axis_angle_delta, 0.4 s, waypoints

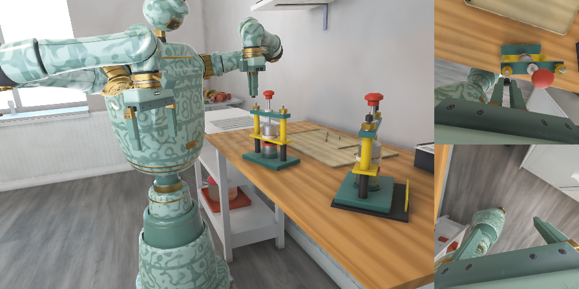R 327 -335 1080, 1 0 -100, 0 -100 0, 110. L 357 135 1131, 0 0 -100, 78 -62 0, 14. Base. Camera 811 -785 1241, -54 79 -28, 83 55 -7

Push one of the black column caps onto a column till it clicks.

right position: 0.0 0.0 0.0
left position: 0.1 0.2 -0.3; rotation: -0.94 -0.29 -0.20 0.1; gripper: 0.0
base: 0.0 0.0 0.0
